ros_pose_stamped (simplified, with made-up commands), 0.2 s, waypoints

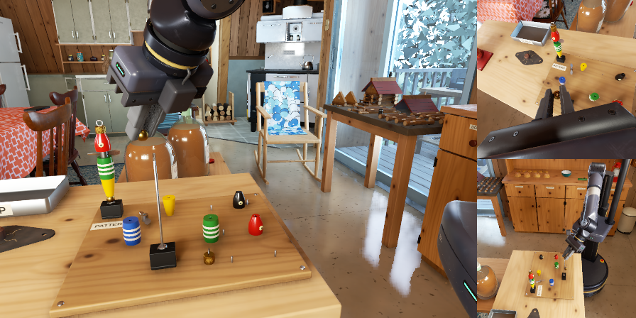R 605 87 228, 58 -28 -76, -44 -90 0, 15. Camera 355 448 320, 27 -91 -31, -96 -29 0
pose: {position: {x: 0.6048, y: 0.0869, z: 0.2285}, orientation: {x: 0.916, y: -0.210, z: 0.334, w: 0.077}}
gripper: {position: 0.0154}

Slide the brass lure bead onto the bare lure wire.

pose: {position: {x: 0.6040, y: 0.1165, z: 0.2199}, orientation: {x: 0.918, y: -0.201, z: 0.335, w: 0.074}}
gripper: {position: 0.0004}
